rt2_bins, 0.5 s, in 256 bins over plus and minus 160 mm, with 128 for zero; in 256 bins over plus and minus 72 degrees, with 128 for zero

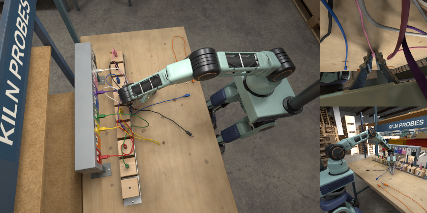R 522 -135 25, -47 -45 -76, 69 -72 0, 12. Base. Camera 615 405 1008, -11 -40 -91, -98 17 4

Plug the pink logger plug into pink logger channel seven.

0 128 128 203 128 127 128 254 128 128 128
